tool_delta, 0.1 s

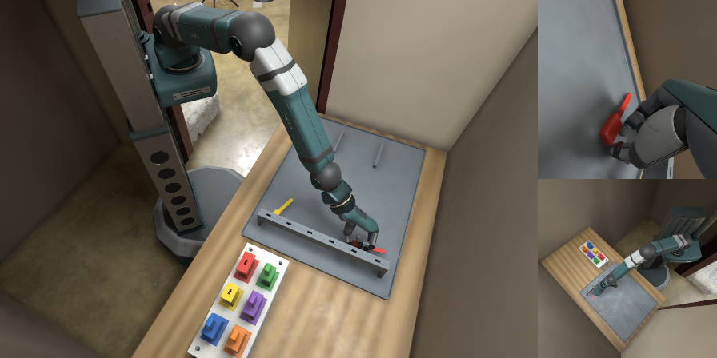R 239 809 346, -7 87 -49, 97 -5 -23, 4, tips 14 33 125, 16 60 125, 6 44 75. Base. Camera 828, 0 81 58, 100 0 0

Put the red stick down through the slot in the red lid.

R512500494496490489501t500500500i500500501m500500499 B500500500
